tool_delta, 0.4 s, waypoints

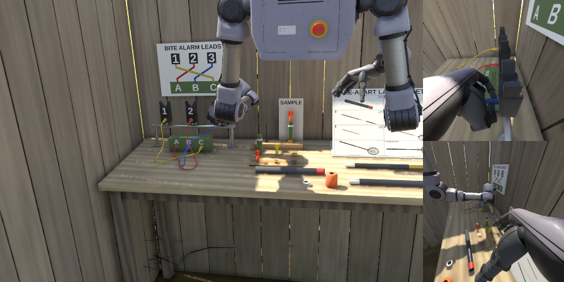R 490 392 1480, -44 85 -27, -62 -7 78, 96, tips 15 -12 123, 26 105 124, 5 106 125, -16 106 122, -40 102 103. L -7 565 1800, 1 88 48, 99 -9 14, 0, tips 11 -38 107, 22 -56 110, 5 -44 66, -12 -42 58, -28 -39 53. Base. Camera 696, -2 34 94, 100 6 0

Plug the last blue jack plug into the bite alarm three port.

R499500499t500500500i500500500m500500500r500500500 L499499484497502505511t505509501i501492500m500500508r500502507l501502506 B500500500
